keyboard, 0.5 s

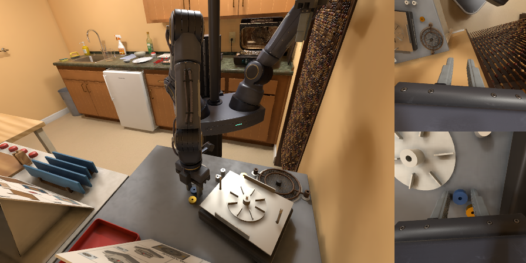R -43 527 414, 0 100 0, 77 0 -64, 38. L 313 86 616, 0 100 0, 64 0 77, 24. Base. Camera 539, -3 56 83, 100 6 0

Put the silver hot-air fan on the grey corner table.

R> d2 r48 s2 x10
